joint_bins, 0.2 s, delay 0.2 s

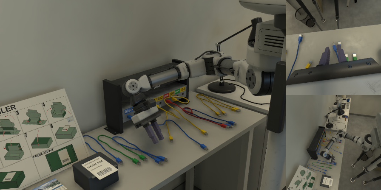R joints 33 82 -100 104 111 -98 -116, 574 146 852, -57 -8 -82, -15 99 0, 24. Torso joints 665. Camera -183 848 1457, 71 -60 -38, -65 -76 -3

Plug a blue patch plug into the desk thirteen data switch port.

127 125 124 126 124 131 125 55 128
